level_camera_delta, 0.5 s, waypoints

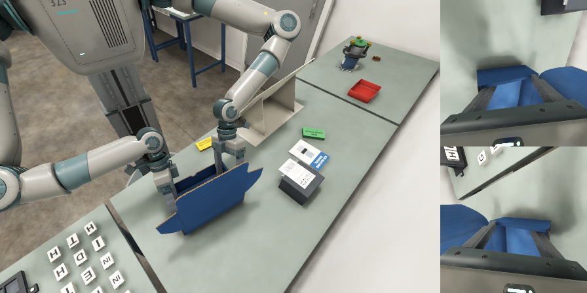R -152 660 258, 22 86 -46, -29 50 82, 98. L 30 656 370, 5 86 -50, 65 -41 -64, 99. Base. Camera 723, -1 78 63, 100 1 0

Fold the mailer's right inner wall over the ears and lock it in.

R486500493508492510499 L499510503504501503498 B500500500
